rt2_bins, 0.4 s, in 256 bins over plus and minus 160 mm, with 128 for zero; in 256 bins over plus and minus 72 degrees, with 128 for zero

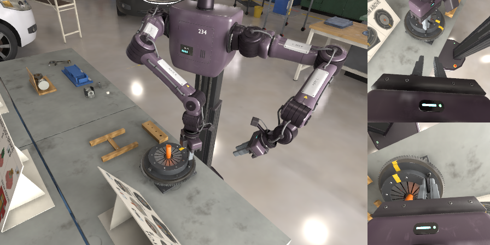R 377 129 138, 0 0 -100, 61 79 0, 6. L 359 326 251, 0 -67 -74, -100 0 0, 24. Base. Camera 1138 446 951, -72 -34 -61, -46 89 5

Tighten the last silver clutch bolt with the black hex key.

0 128 128 123 128 128 133 254 128 128 128 128 128 128 200 128 128 128
